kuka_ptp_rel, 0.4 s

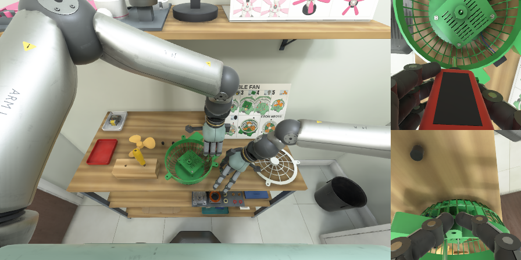R joints 82 57 -106 125 -45 -11 -16, 428 -118 95, 13 46 -88, -97 26 0, 1, tips 0 -12 145, 23 101 130, 0 7 147, -23 102 130. L joints 114 -3 -116 97 -62 20 9, 466 -62 197, 2 2 -100, 100 0 2, 36, tips 0 25 144, 23 -25 147, 0 -28 146, -23 -24 146. Torso joints 778. Base. Head 0 50. Camera 132 -2 700, 64 0 -77, 0 -100 0

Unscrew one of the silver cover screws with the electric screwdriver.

R: PTP_REL {A1 0.01, A2 -0.06, A3 0.01, A4 -0.01, A5 -0.03, A6 -0.02, A7 0.05}
R: GRIP(20.6)
R: SET_thumb({thumb_x 0.0, thumb_y -9.7, thumb_z -0.3})
R: SET_middle({middle_x 0.0, middle_y 13.3, middle_z 0.0})
L: PTP_REL {A1 0.13, A2 1.60, A3 -0.49, A4 0.85, A5 0.12, A6 -0.26, A7 -0.92}
L: GRIP(21.0)
